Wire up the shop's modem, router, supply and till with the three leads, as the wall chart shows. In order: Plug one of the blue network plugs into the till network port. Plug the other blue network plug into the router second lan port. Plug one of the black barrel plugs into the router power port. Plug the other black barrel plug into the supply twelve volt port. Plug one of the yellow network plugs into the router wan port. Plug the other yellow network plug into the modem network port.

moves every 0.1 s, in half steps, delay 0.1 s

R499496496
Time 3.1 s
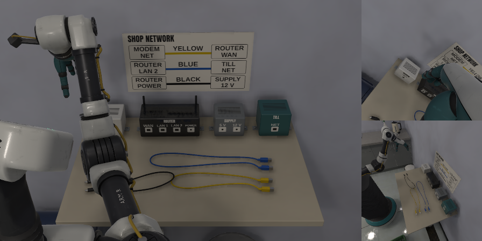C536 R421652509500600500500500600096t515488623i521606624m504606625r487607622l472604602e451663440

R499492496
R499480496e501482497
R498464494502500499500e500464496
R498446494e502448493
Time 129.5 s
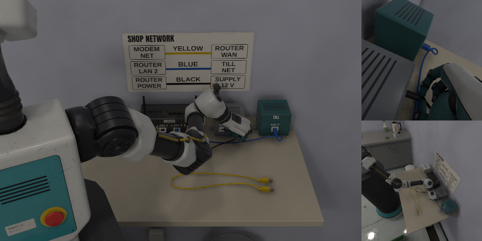C536 R547742558502598521599501489000t516538606i519554608m506545562r490543556l478542550e501685471

R494494507t503514492
R495492508i503487492
R494492513
R492492514
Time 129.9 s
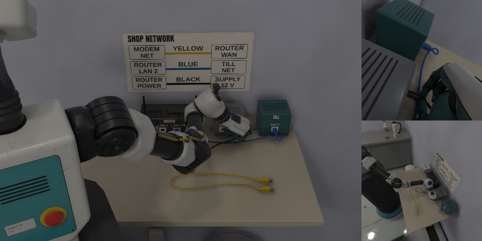C536 R547742558502598521599501489000t515538606i519554608m506545562r490543556l478542550e500684472

R491492516
R492492518
R492494518
R491494516
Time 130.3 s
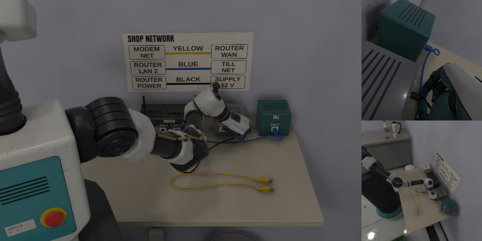C536 R547742559502598521599500488000t515538606i519555608m506545562r490543556l478542550e498684474

R490492519
R491492521
hold
hold
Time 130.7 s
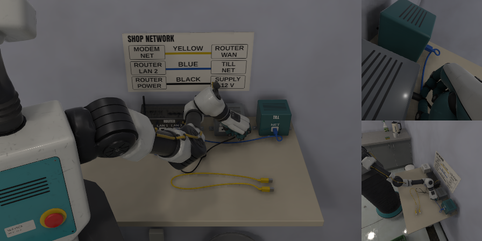C536 R547742559502598521599500488000t515538606i519555608m506545562r490543556l478542550e497683476

R492492512
R494492502
R497494497
R497494493
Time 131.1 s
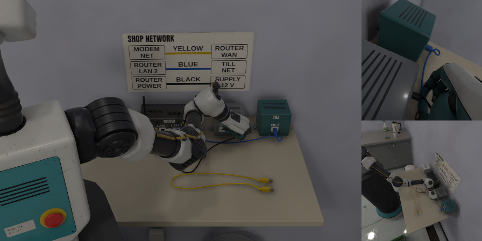C536 R547742559502598522599500489000t515538606i519555608m506545562r490543556l478542550e499684473

R497492493
hold
R496494495
hold
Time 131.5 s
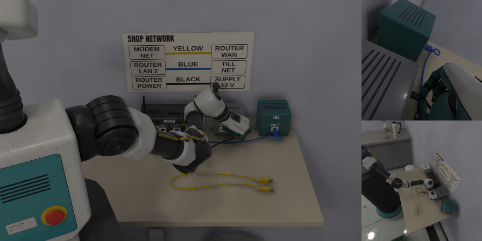C536 R547742559502598522599501489000t516538606i519555608m506545562r490543556l478542550e500684472

hold
Rt503512493i503488493m500500501r500500501l500500501
R499494496t502504497i501496496m500499505r500500503l501498502
R499492496t501496499i499505499m500498508r500498507l501498504
R499490496t501492501i499509500m500499506r500497508l500498505
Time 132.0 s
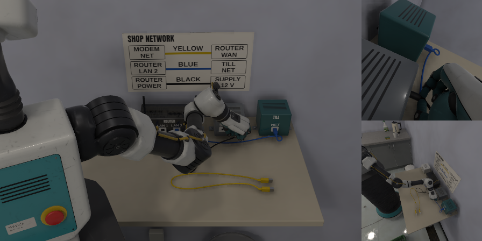C536 R547742559502598521599501489000t517537606i519556607m506544567r490542559l479540553e500684472

R499482492t501492502i499509500r500498506l500499504
R499476486t500495501i499505501m500500502r500499503
R498468479t500499499i500501500m500500502r500500502l501500502
R501466474502500499500m500500504
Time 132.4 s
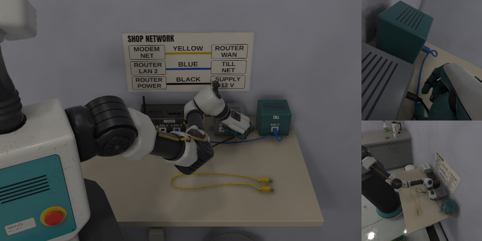C536 R546739557502598522599500489009t518530607i518564608m506543570r490540565l478539557e504684468

R499472470513500499500l500500502
R498482468523500499500l500500502
R498490467530500499500
R498490468532500500500
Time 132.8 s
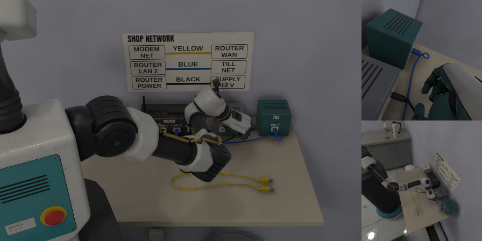C536 R547734551503594535599501489009t518530606i518564608m506543574r490540566l479539559e518679456

R497492469532500500500
R497492471530500501500
R497492471530500501500
R496492474530500499500
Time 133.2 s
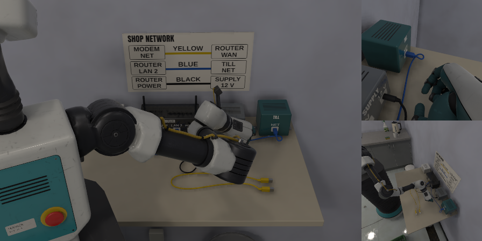C536 R547733547503585552599503489009t518530606i518564608m506543574r490540566l479539559e530668446

R495494483519498499500
hold
R498494501501500502500
hold
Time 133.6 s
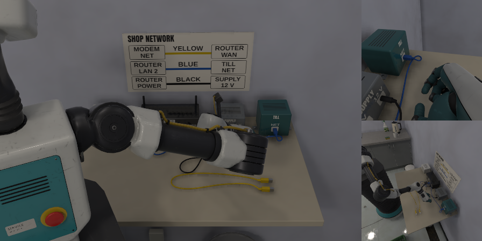C536 R546732544503579562599504490009t518530606i518564608m506543574r490540566l479539559e533663444

hold
hold
Rt500499501i500501502m500500501
Rt500493509i499509511m499501510
Rt501478517i500523517m498514535
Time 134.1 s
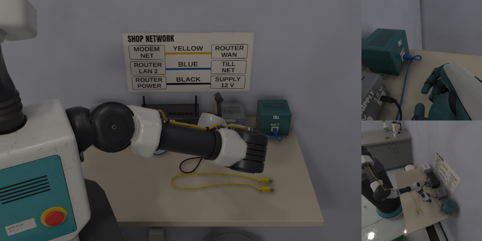C536 R546732544503579561599504490010t518530607i518565609m506543575r490540566l479539559e533662444

Rt500469516i503533513m499537546
Rt499471508i506529505m501557537
Rt498479500i506516499m502548515
Rt497489498i504507499
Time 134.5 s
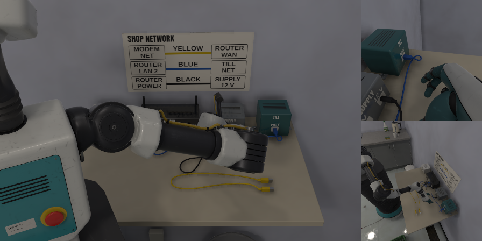C536 R546732544503579561599504490092t517494624i522603625m506597626r490540566l479539559e533662444

Rm500510499
Ri500501500
hold
hold
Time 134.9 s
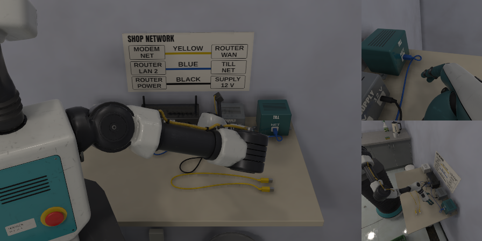C536 R546732544503579561599504490096t515488623i524606624m506606625r490540566l479539559e533662444

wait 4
R493496498496496495500t500516501i500490501m500489500
R489496498490490491500t500517501i500488501m500488500
R484494498484484487500t500515501i500487500m500488500
R481492497479478485500t500513500i500489500m500488500
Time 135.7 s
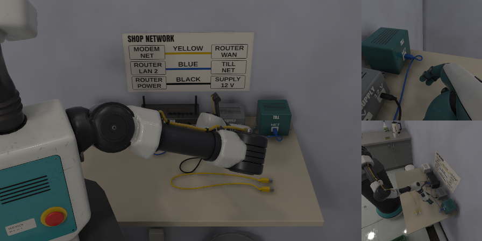C536 R545732544503582557600499496074t515504624i523593625m506594625r490540566l479539559e533663444

R474492495472472479500t500515500i500488500m500488500
R470492495468466474500t500514500i500488500m500488500
R466492496464460473500t500511500i500488500m500488500
R465490499459456473500t500509500i500488500m500488500
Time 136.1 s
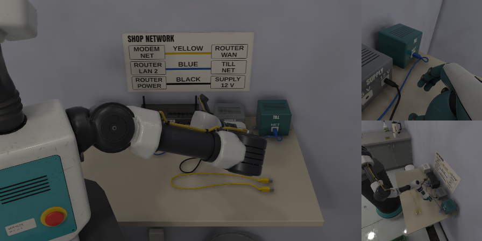C536 R539732542507593536595483525039t515522624i523576625m506577625r490540566l479539559e532664444

R465492499458454474500t500508500i500488500m500488500
R466494500458452476500t500509500i500488500m500488500
R469496503460450479500t500503500i500495500m500495500
R472496505460448481500t501506498i500496499m500497499r500500499l500500499
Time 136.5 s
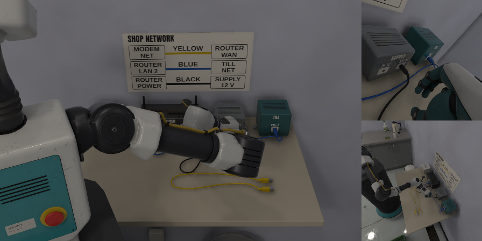C536 R534731541514598514580480556020t515530625i523564626m506565625r490540566l479539559e531666446

R472494506461448483500t500503500i500496500m500495500r499500500l501500500
R475494508461446483500t501505499i500496499m500496499r500500499
R477496507462444485500t501513496i499493498m500493497r500500497l500500498
R479498506463444487500t500501500i500499500m500499500r501500500l500500501
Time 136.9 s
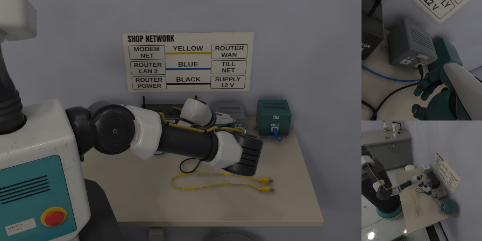C536 R529731542524597495552492585007t516537623i523559624m506560624r490540565l479539559e530666448

R479496506463444489500t500506498i500497499m500496499r500500499l500500499
R480496504466444490500t499496502i500502501m500502502r500500502l500500501
R483496500466442490500t500506498i500497499m500497499r499501499l500500499
R485496500467442492500t499494502i501503501m500502501r500500501l500500501
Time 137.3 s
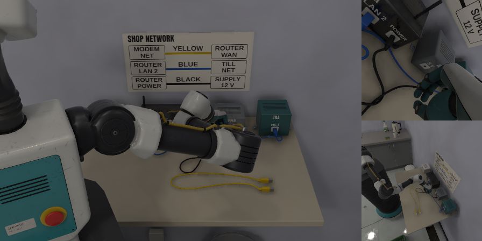C536 R526731542538591482509516598002t515541622i523557624m506558624r490540565l479539559e529665451

R486496497467442493500r500500501
R485496495467440493500i500503501
R486498492470440495500t500497501
R488498492471440496500
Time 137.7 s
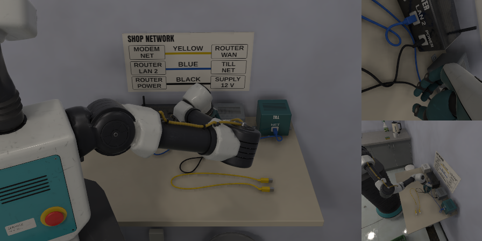C536 R524731541548585480476535591011t515534624i524560625m506560625r490540566l479539559e529664454

R491496488471438496500
R492496486471438496500
R494498485473440498500
R493498483474438499500
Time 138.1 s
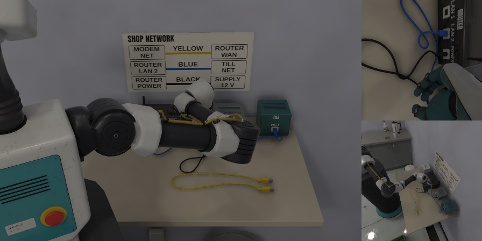C536 R523731539558581487443552564012t515533624i523560625m506560625r490540566l479539559e529663456

R495496481474438499500
R496496478473438502500
R499498477473438502500
R502498478475436503500
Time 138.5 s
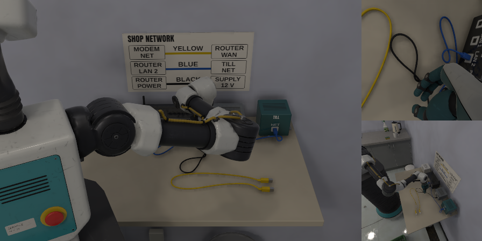C536 R523731536560580498423559523012t515533624i523560625m506560625r490540566l479539559e528662458

R501498476475436503500
R502498473476438505500
R502498471478438504500
R506498472479436506500
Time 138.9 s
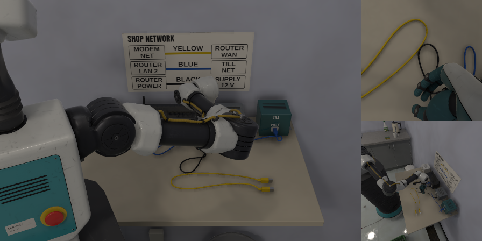C536 R523731531556582511421557478012t515533624i523560625m506560625r490540566l479539559e528661458

R505498470479436506500
R507498469479438506500
R509500469480436508500
R509500469480436508500
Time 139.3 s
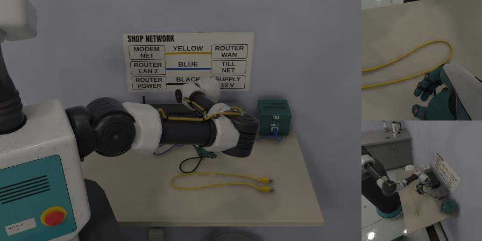C536 R524732526544587522438547437012t515533624i523560625m506560625r490540566l479539559e529659458

R510498466480436508500
R510498466480438508500
R511498468482442509500
R510500470484446508500
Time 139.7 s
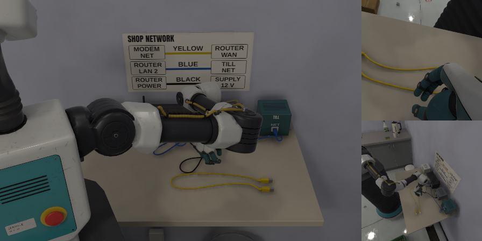C536 R526733520528593526469534411012t515533624i523560625m506560625r490540566l479539559e531655457

R508498476488454507500
R505498479490462506500
R504498483491472504500
R502498489494482502500
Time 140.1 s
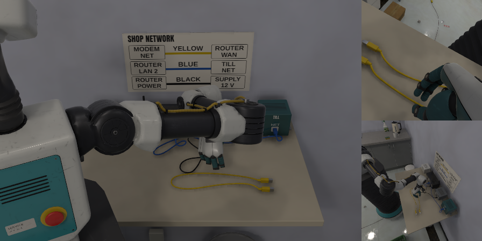C536 R527733516516596524494526403012t515533624i523560625m506560625r490540566l479539559e533650457

R500496494496490501500
hold
hold
hold
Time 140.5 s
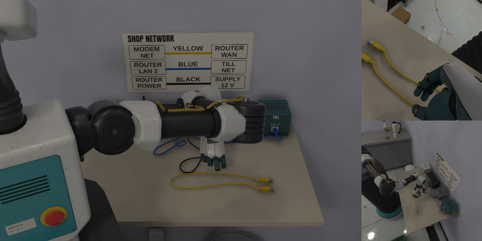C536 R528733515515596523499524403012t515533624i523560625m506560625r490540566l479539559e533650457

B498495497
B495487492
B491479486
B489473482
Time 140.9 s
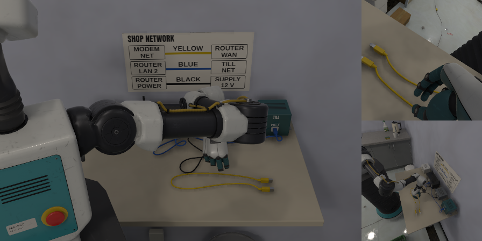C536 R534733513516596523497524403012t515533624i523560625m506560625r490540566l479539559e539651455

B488470481
B488469481
B489473483
B491479486
